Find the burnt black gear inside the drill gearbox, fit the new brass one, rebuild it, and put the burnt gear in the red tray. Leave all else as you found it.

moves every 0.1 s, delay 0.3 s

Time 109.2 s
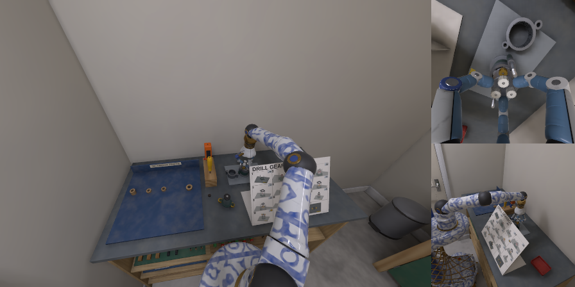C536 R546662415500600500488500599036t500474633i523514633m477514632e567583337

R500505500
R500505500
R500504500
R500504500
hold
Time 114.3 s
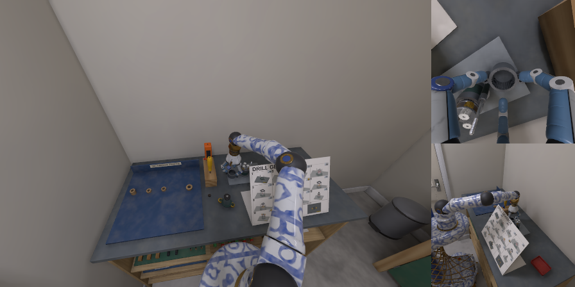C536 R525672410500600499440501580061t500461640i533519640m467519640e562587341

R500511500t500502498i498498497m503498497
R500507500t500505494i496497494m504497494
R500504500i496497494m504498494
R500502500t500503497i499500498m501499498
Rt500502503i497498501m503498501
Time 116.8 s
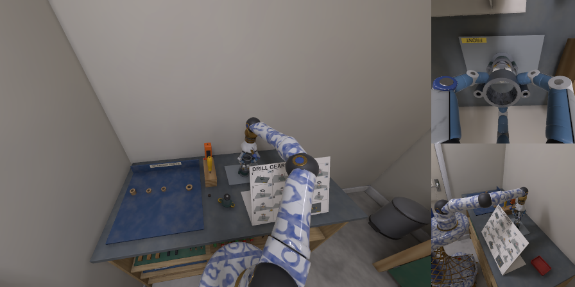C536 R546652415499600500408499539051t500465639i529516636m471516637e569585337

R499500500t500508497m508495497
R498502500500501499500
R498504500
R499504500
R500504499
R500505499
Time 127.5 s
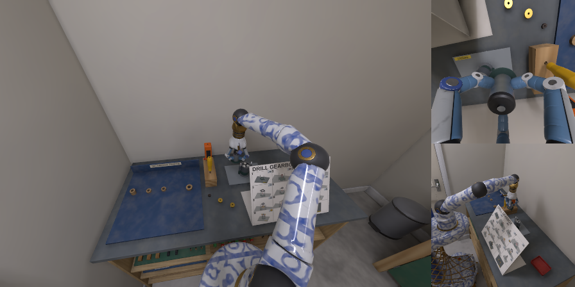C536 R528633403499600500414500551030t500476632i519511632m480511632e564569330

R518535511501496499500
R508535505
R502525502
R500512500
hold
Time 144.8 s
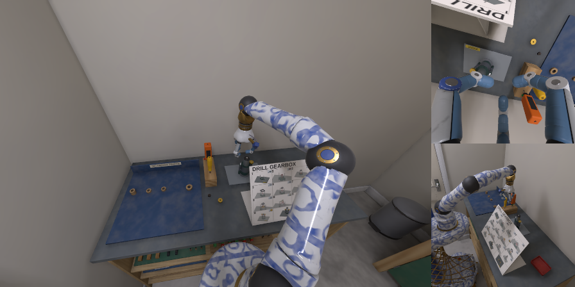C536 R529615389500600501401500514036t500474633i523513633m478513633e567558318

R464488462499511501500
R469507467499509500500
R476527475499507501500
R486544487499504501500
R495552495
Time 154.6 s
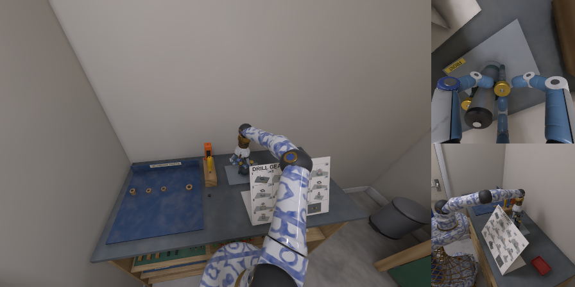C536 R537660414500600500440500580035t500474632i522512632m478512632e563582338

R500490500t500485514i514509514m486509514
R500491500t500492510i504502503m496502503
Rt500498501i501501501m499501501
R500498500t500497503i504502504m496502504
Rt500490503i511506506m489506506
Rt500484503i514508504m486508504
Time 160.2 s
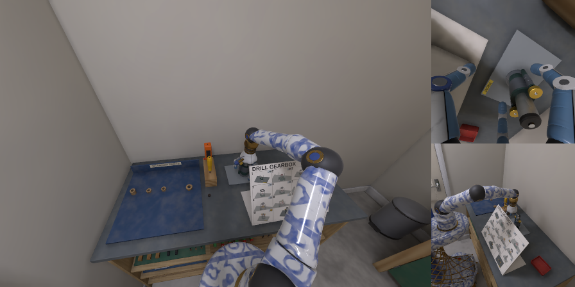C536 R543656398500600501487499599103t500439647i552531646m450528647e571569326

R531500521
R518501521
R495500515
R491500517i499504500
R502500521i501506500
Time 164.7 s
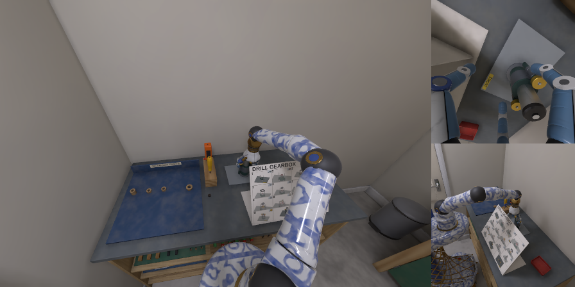C536 R550656403500600500487500599103t500439647i553531646m451528647e573572327

R516500515i497509501
R523500506
R512500509i488502502
R491500515i488496502
R468500504i496497500
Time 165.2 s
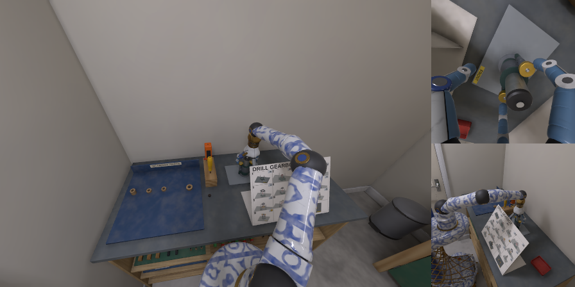C536 R551657410499600500486500599111t500439647i562531645m448530647e570578333

R462500485i500497500
R483499479i502498500
R505499484i502499500
R509500483
R499499478m503493501
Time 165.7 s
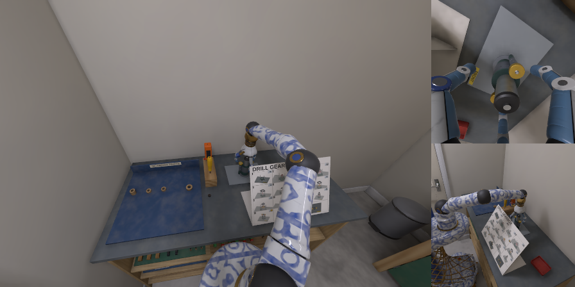C536 R545657412500600500487500599104t500439647i551532647m448530647e567578335

R484499485m506491501
R477499494m510490502
R488500491m514493502
R505500483m513499501
R512499485m505503500
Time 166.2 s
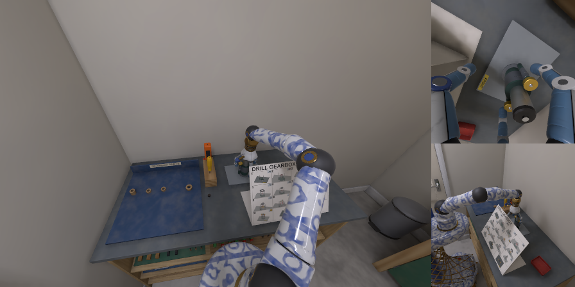C536 R543657403500600500487500599112t500439647i552531647m437532645e570573330

Rm498504500
R500500500m496504500
Rm497503500
R504500501
R519500511
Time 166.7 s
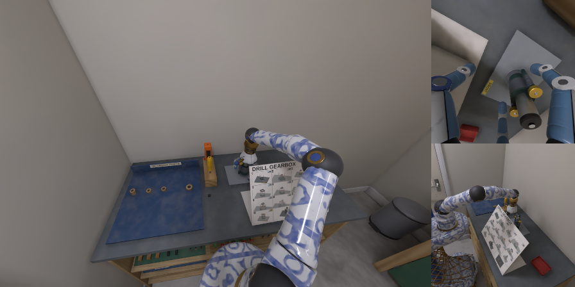C536 R543657398500600500487500599103t500439647i552531647m451528647e572570326

R531500521
R518500520
R495500515
R490500518
R501500521500501499500i501506499
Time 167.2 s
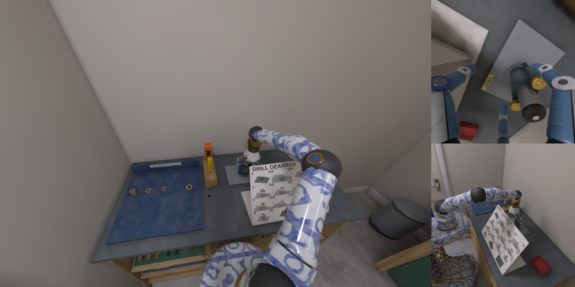C536 R550657402500600500487500599105t500439647i552531647m448530647e574573327

R516500514i500506499
R523500506i494506500
R511500509i490502501
R491500515i488497502
R469500504i496497501e484496507
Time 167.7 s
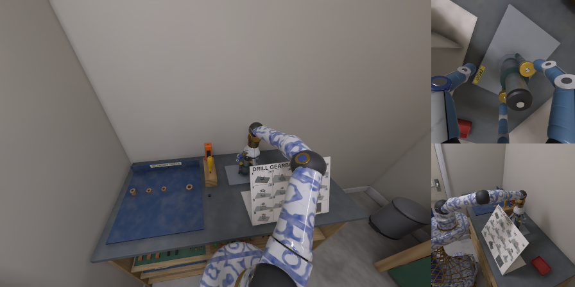C536 R551657410500600499486501599111t500439647i561531645m448531647e570579333

R462500485i500497500
R482498479i502497500
R505499484
R508500483
R499499479m503493500
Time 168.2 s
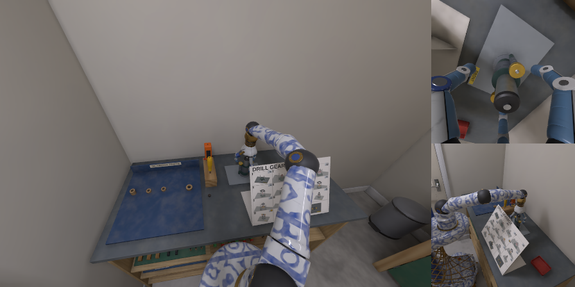C536 R545657412501600499487501599105t500439647i552532647m448531647e566579335

R484499485m506491501
R477499493m510489502
R488499491m514493502
R508500486m513499501
R530500497m504502500
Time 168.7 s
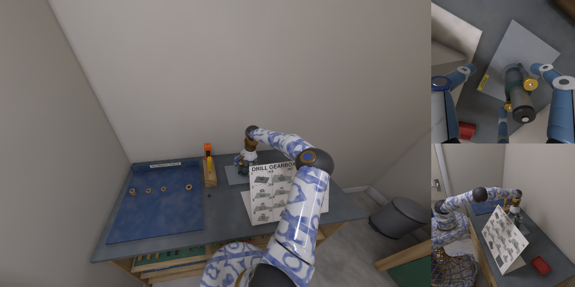C536 R544657404501600500488500599112t500439647i553530646m438533645e570573330

R537499514m498504500
R518500520
R495501515m497503500
R491500517i499504500
R501500521i501506500
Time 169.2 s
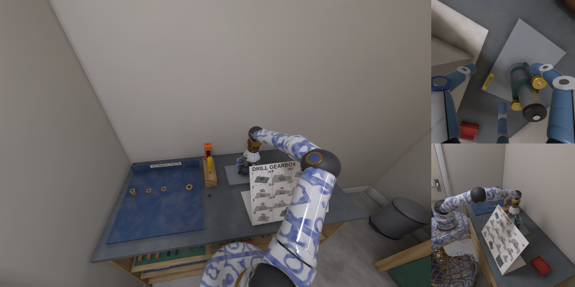C536 R550657403500600500487500599103t500439647i553530646m450528647e573573328

R516501515i499508500
R524500507
R512500510i488502502
R491500515i484498502
R469500503i492498501
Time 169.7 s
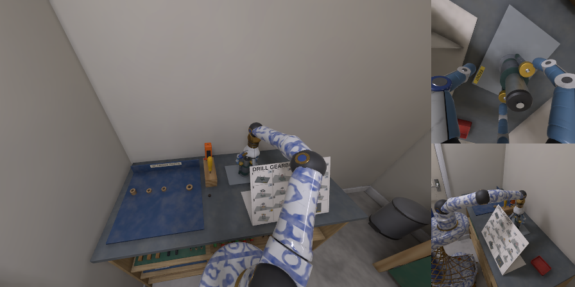C536 R551657410500600499486501599112t500439647i563530645m447530647e570579333

R463500485i499498500
R483499479i503497500e502482489
R505499484
R508500483
R499499479m504493501
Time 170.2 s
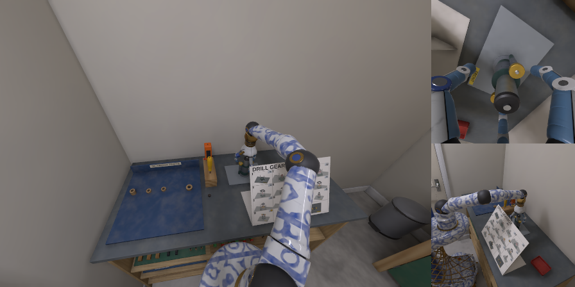C536 R545657411501600499487501599105t500439647i550532647m447530647e567579335

R485499485m506491501
R477499493m510490502
R488499491m514493502
R508500486m512496501
R530500497m504502500
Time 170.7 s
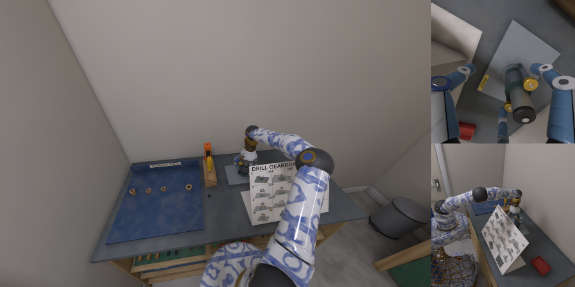C536 R544657403501600500487500599112t500439647i553530647m438533645e569573330

R537500515m498504500
R518501520m497506500
R495500515
R491500517i500504500
R501500521
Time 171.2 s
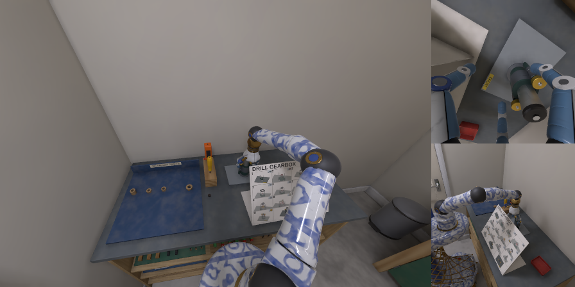C536 R550657403500600500487500599103t500439647i553530647m450527647e573573328

R516501515i498510500m499500500
R524500507i492509501
R512500510i487504501
R494500517i487497502
R487500515i496497501
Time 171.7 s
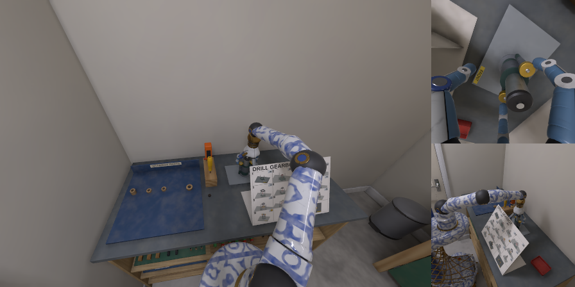C536 R551657410500600499486501599111t500439647i563530645m448530647e570579333

Ri501497500
Ri502497500
hold
Ri501499500
hold
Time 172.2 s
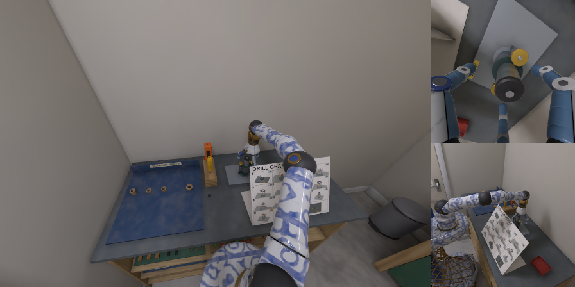C536 R551657416500600499487501599105t500439647i551532647m447530647e567583337

R490499494
R472500483
R473499478
R495499482500500501500
R509500484e511488487
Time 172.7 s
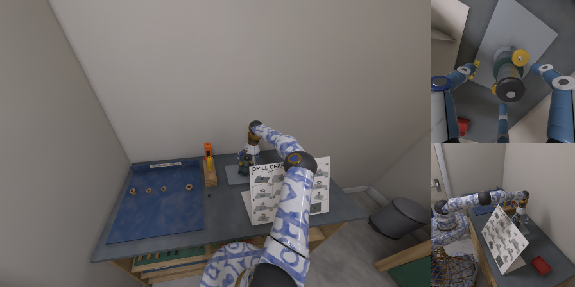C536 R550657415500600500487501599105t500439647i553530647m447530647e566582336

R505500480m503494500
R491500481m504492501
R478499490m508489501
R481499493m513492502
R498500487500499500500m515497501
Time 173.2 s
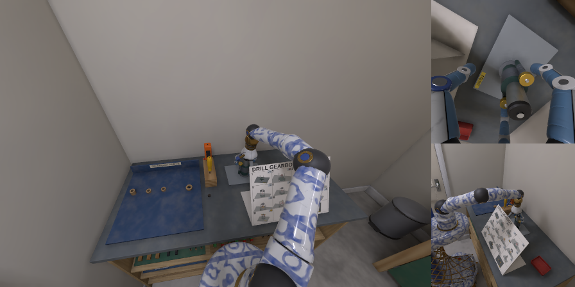C536 R545657406500600500487500599112t500439647i553530647m441538645e570574330

R521500490m507502501
R538499507m499503500
R530500519m496504500
R504501517
R490500515
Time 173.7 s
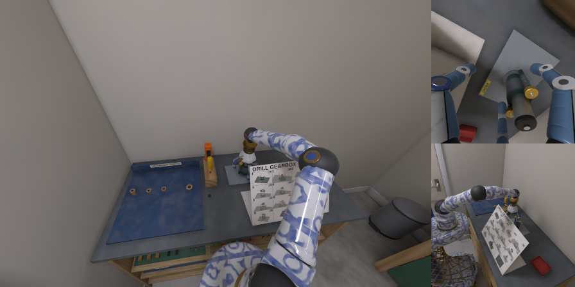C536 R544657400500600500487500599102t500439647i553530647m451526647e572571327

R495500520i500505500
R509501518i501506500
R522501509i496508500
R518500506i493503500
R502499514i488499501
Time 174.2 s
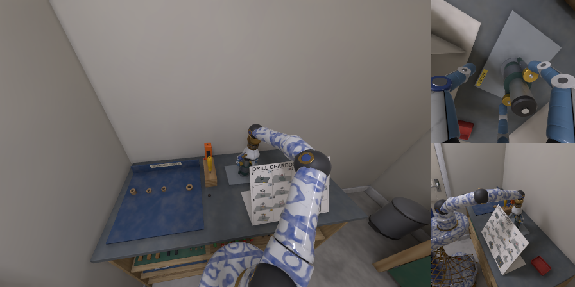C536 R549657408500600500486500599106t500439647i557525647m447530647e571577332

R478500511i493497501
R462501494i498498501
R471499480i501498500
R496498481i502498500
R509500484
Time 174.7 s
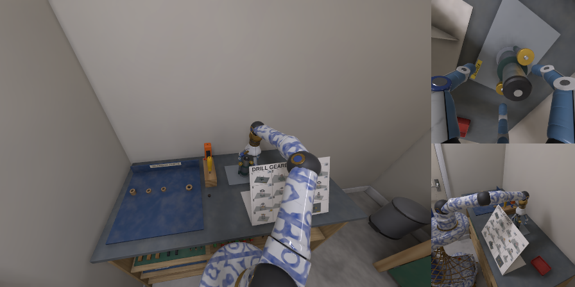C536 R551657414500600500487500599106t500439647i551533646m447530647e568582336

R505500480m503494501
R491499481m505492501
R478499491m508490501e492492499
R481500494m512492501
R498500486m513497501
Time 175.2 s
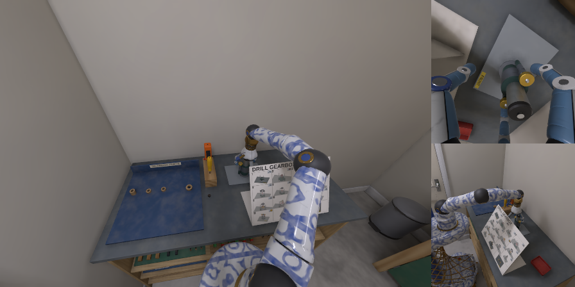C536 R546658405500600501487500599111t500439647i552530647m441537645e571575330

R521499489m508501501
R538499506m500503500
R529500520m497504500
R504501518m496504500
R491500515
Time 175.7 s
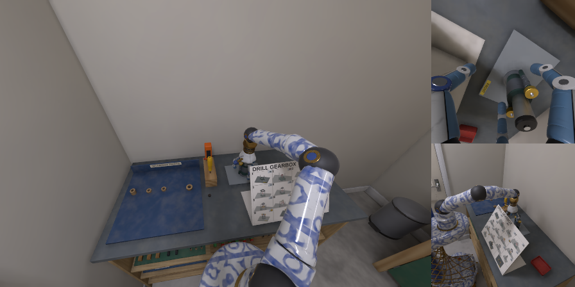C536 R544657400500600500487500599102t500439647i553530647m451526646e572571327

R495501520i500505500
R509501519i499508500
R522500510i495509500
R519499506i490506501
R502500513i487499502
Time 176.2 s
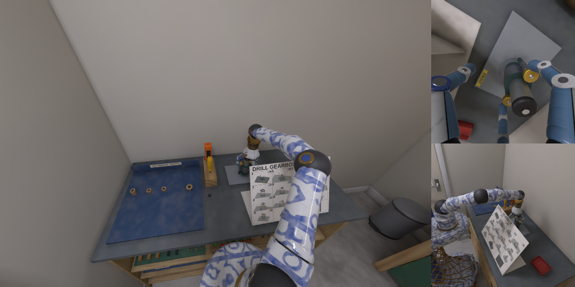C536 R549657408500600500486500599107t500439647i558524646m448530647e571577332

R481500511i492496501
R469501494i499497500
R476499480i502497500
R492499479
R501500483
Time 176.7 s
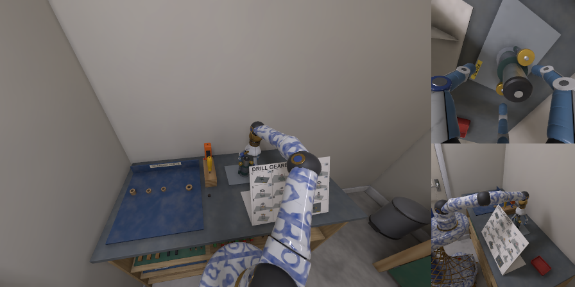C536 R551657414500600500487500599105t500439647i551534647m447530647e568582335

R499499482m503494501
R491499484m506492501
R483499490m510490502
R486500491m514492502e495492498
R498500486m515494502
